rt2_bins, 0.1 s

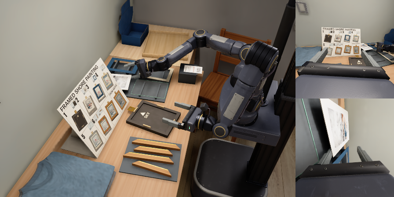R 749 -53 80, 92 20 -33, 32 7 94, 80. L 369 405 256, 98 -19 -7, -19 -98 -2, 110. Base. Camera 201 1277 1080, 23 -73 -65, -95 -31 1

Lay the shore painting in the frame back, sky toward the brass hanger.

0 128 128 128 128 128 128 159 128 128 128 128 128 128 93 128 128 128
